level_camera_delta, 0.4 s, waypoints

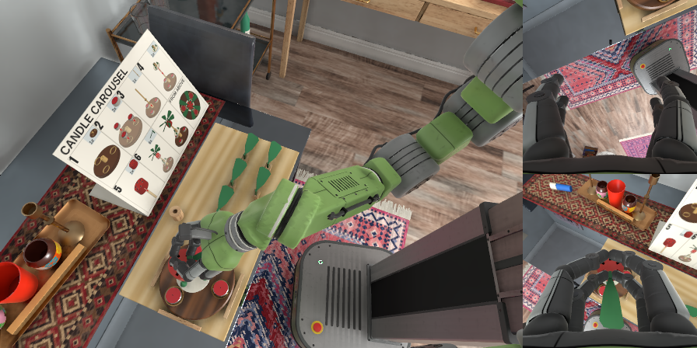R -120 601 127, -68 73 -8, -12 0 99, 0, tips 18 -8 144, 18 6 144, -18 8 146, -18 -8 146. L -28 693 -109, -2 100 1, 70 1 71, 126, tips 18 74 147, 18 -74 147, -18 -74 147, -18 74 147. Base. Camera 894, 3 90 44, 100 -4 0

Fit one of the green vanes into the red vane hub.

R499505501500500499501t500520488i500473481m500467478r500533478 L500500500 B500500500
